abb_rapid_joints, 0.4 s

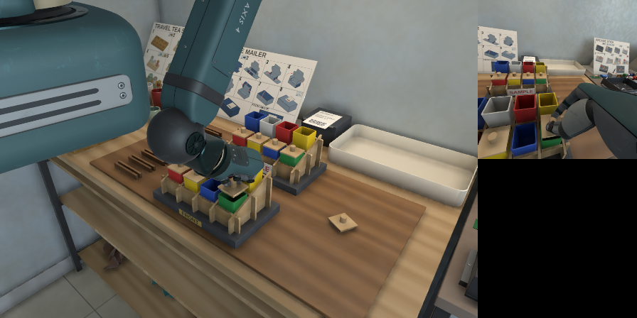R joints -9 77 139 -81 46, 375 85 126, 22 47 -85, 90 -44 -2, 2, tips 15 34 125, 16 58 126, 7 45 63. Torso joints 834. Base. Camera 19 -326 498, 57 64 -51, 75 -67 0
MoveAbsJ [-8.9,76.6,138.6,-81.3,46.3], vmax, fine, tool0;
g_MoveTo 2.3;
Set_thumb [15.3,34.1,124.5];
Set_index [15.8,57.7,125.7];
Set_middle [6.6,45.1,62.7];
Set_torso [834.5];
Set_base [0.0,0.0,0.0];

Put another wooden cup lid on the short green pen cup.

MoveAbsJ [-9.0,78.2,137.1,-81.5,45.6], vmax, fine, tool0;
g_MoveTo 0.1;
Set_thumb [16.2,42.3,122.3];
Set_index [17.0,49.6,123.2];
Set_middle [6.6,45.0,62.5];
